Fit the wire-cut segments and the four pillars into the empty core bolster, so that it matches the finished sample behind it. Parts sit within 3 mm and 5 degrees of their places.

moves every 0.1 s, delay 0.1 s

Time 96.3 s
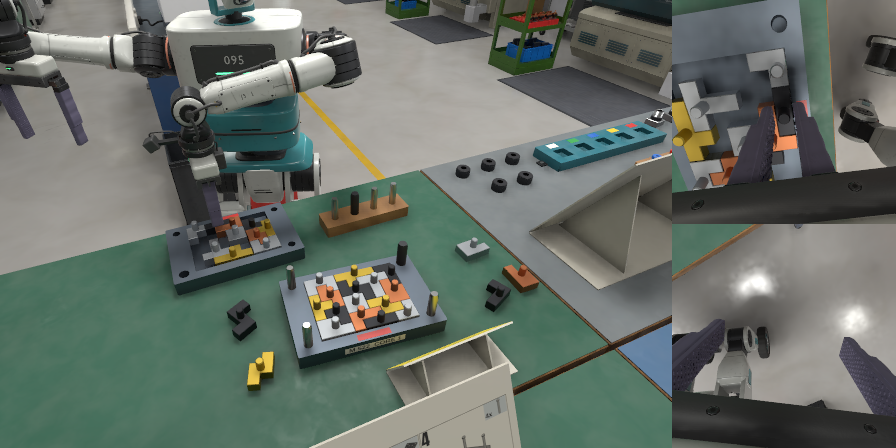C539 R346611462500600500403500525128e306575516 L432649439500600500461500592022e502572466

L529483497500490500500e525490505
L546488494500484500500e539492508
L557493493500480500500e547493512
L560496493500479500500
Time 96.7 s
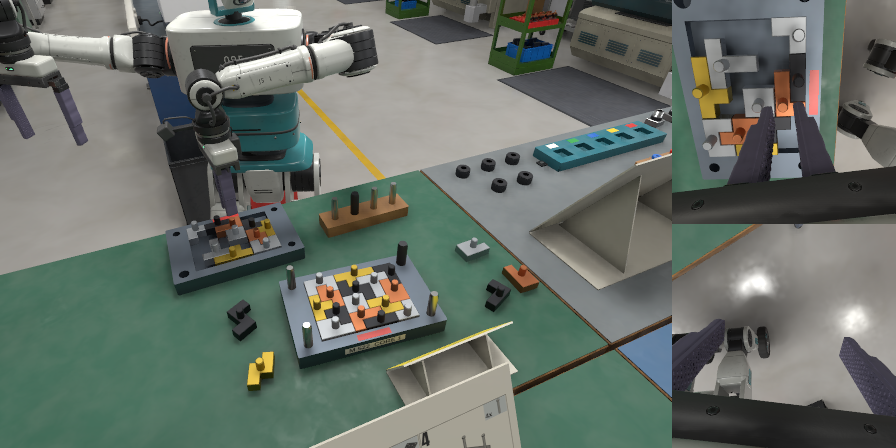C539 R346611462500600500403500525128e306575516 L448642437500600499445500583022e518568470

L560497493501479500500
L561498492501478499500
L561499492501478499500e538500521
L561500492500479499500e536500523
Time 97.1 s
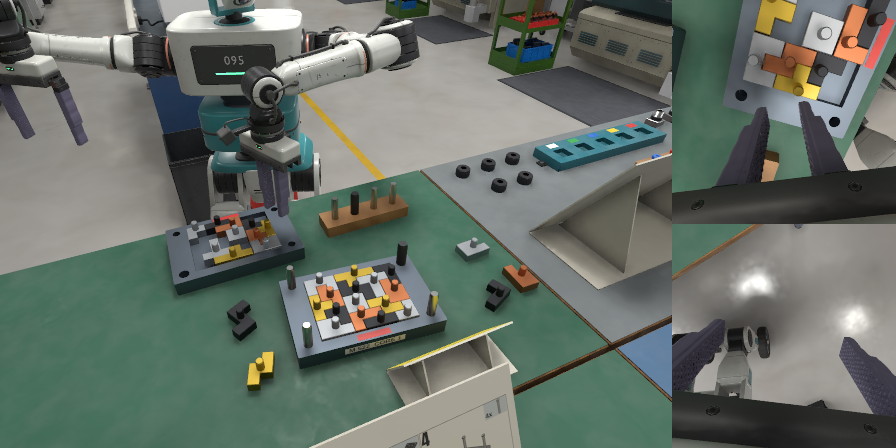C539 R346611462500600500403500525128e306575516 L471641434500600500423500564034e534568476

L560500493500479499500e533502523
L560501493500479500500e530505522
L561502492500479500500e527506522
L561502492500478499500
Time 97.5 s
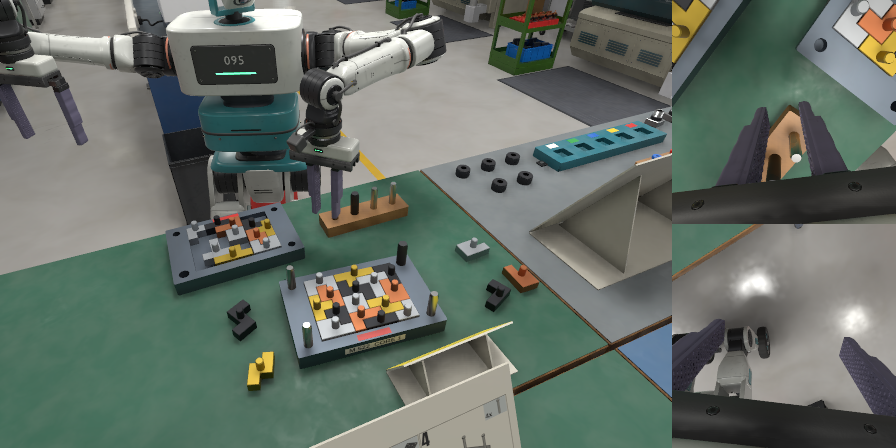C539 R346611462500600500403500525128e306575516 L501641430499600500405499532034e552570489

L560502493500478499500
L560502492500479499500
L561503492500479499500e512504514
L560504492500479499500
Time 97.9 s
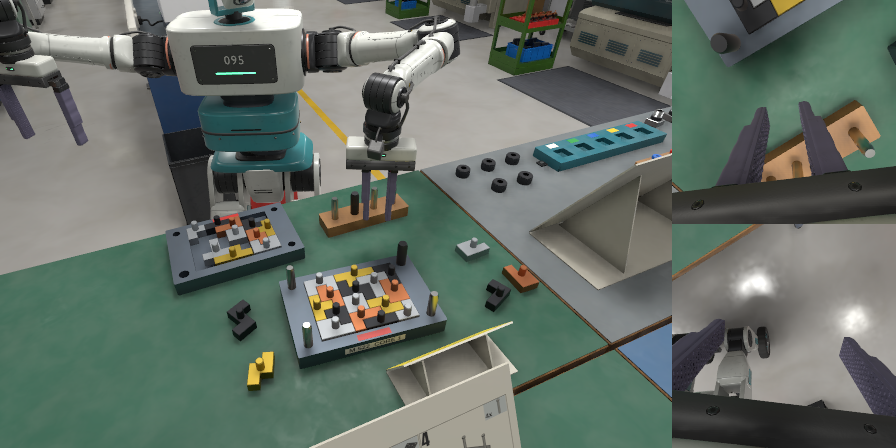C539 R346611462500600500403500525128e306575516 L528642427500600500400500500034e559573496

L560504492500479500500
L560506493500478500500
L559507493500479499500
L557509493500480499500e498505496
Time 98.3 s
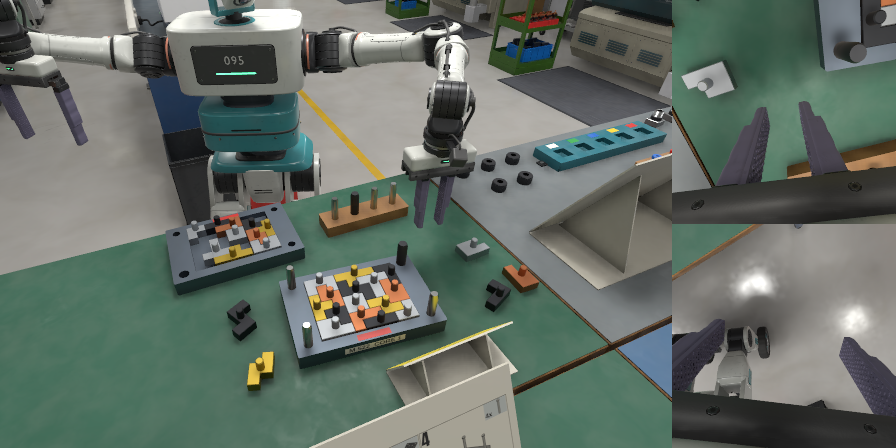C539 R347611462500600500403500525128e306575516 L554644423499600500406499467034e562577498

L547511494500483499500e496505494
L533511495500488499500e495505493
L518509496499494499500
L507504498
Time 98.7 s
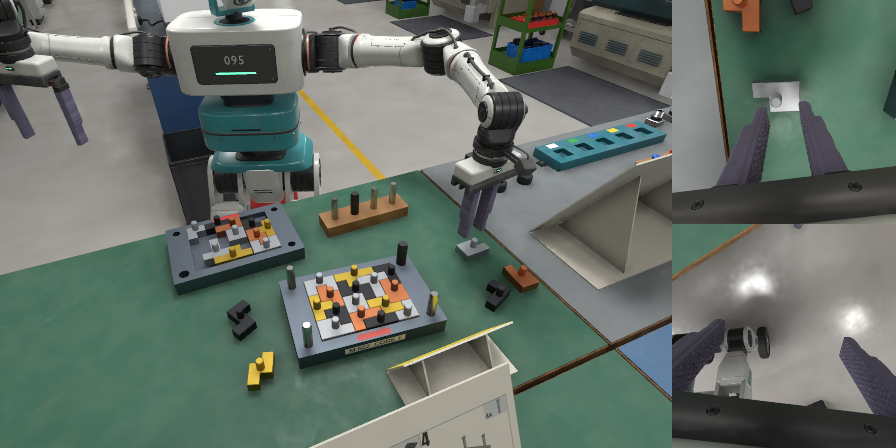C539 R347611462500600500403499525128e306575516 L573649421499600500415499447034e560579495

L501501500500500499500
hold
hold
hold
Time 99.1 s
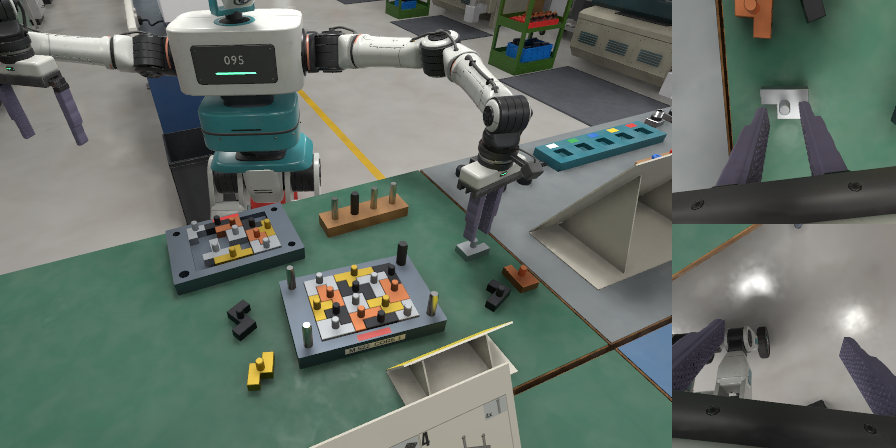C539 R346611462500600500403500525128e306575516 L573650421500600500416500446034e560579495

hold
hold
L499500500
hold
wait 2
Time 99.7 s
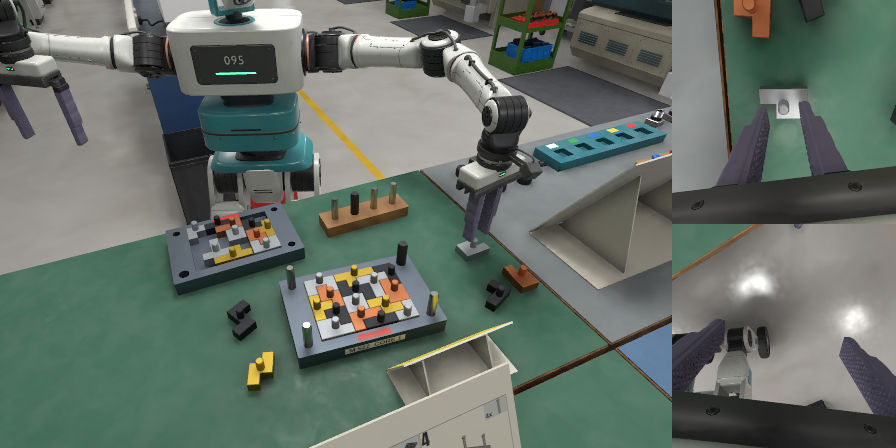C539 R346611462500600500403500525128e306575516 L573650421500600500416500446034e560579495

L501509500
L502518500
L502518499500499500500
L500512500500499500466
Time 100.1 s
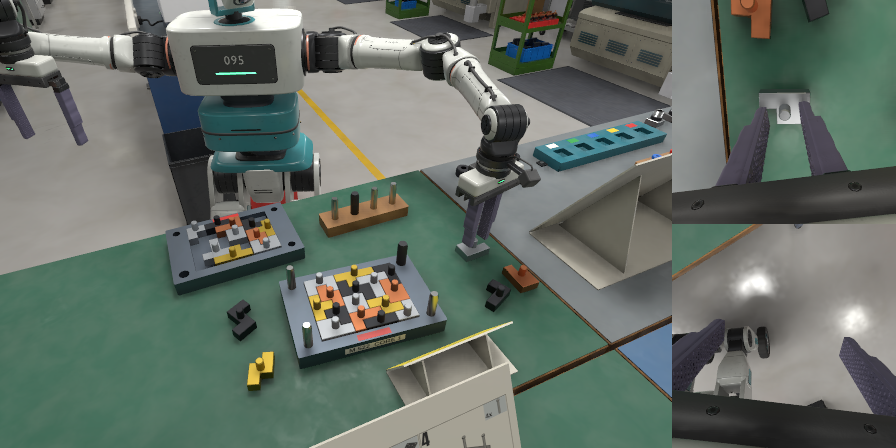C539 R347611462500600500403499525128e306575516 L574655421500600500416500446034e560582495

L499506500
hold
hold
hold
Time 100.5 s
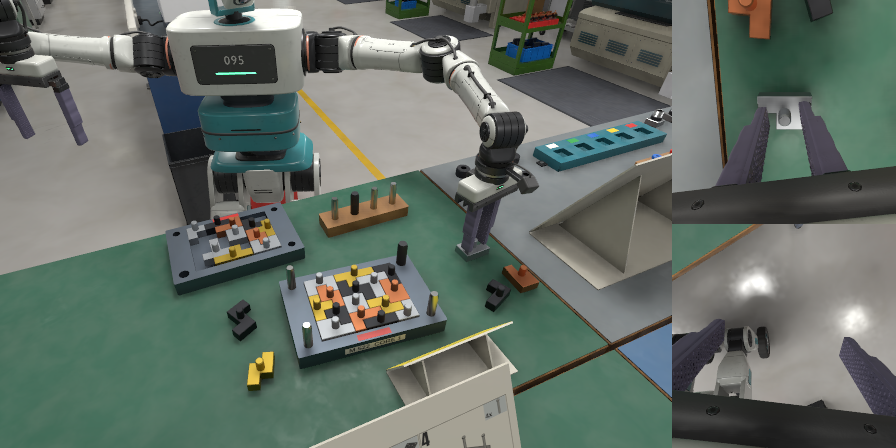C539 R346611462500600500403499525128e306575516 L573657421500600500416500446013e560582495

hold
L500499500500501500500
L496492501500504500500
L490483502500508500500
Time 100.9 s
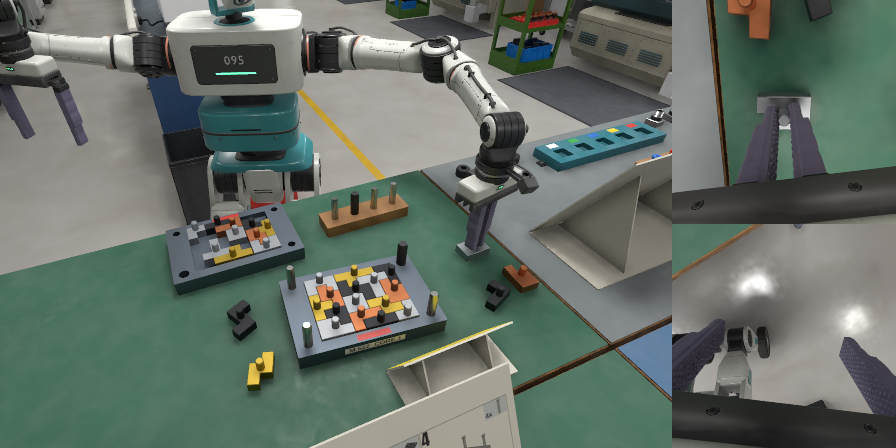C539 R347611462500600500403499525128e306575516 L573657421500600500415500447013e560582495

L476477504500517500500
L463476506500527500500
L455478508500533500500e504488510
L453480509500535500500e502488507
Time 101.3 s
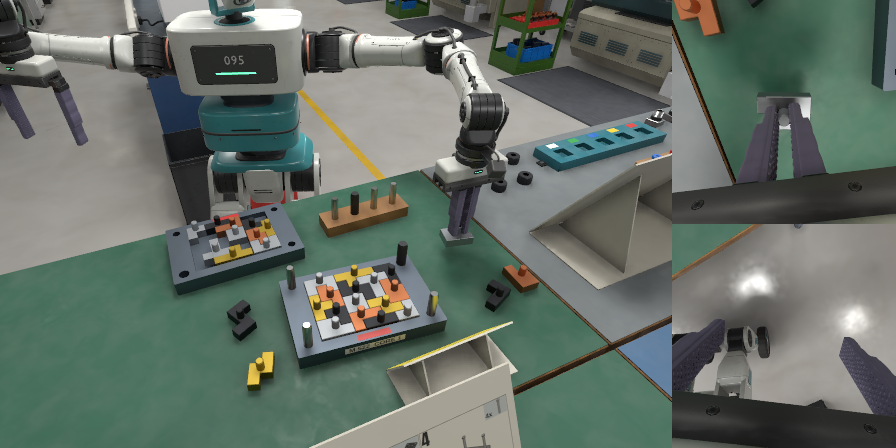C539 R346611462500600500403499525128e306575516 L559647424501600500402501482013e562577499

L453482509500535501500e500491503
L453483509500535501500e498493500
L453485509501535501500e496493497
L452485509501535501500e494493494
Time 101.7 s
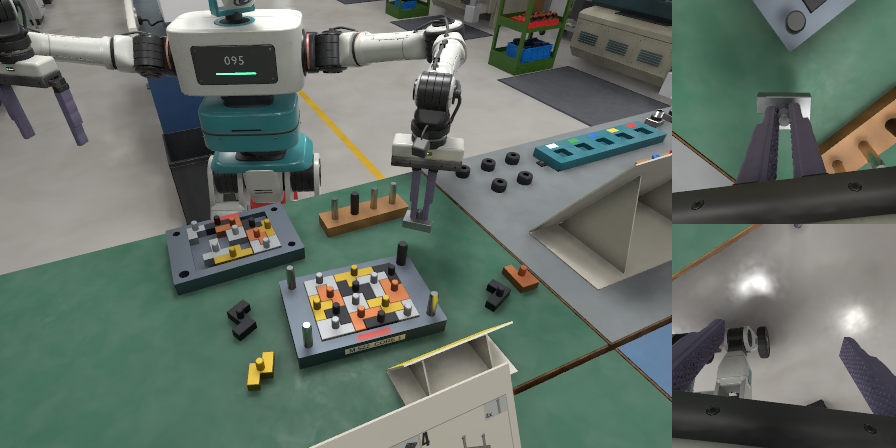C539 R347611462500600500403499525128e306575516 L538640428500600500406500535013e562574499

L452486509500535501500e492491492
L453487509500535500500
L453487508500535500500
L453488509500535501500
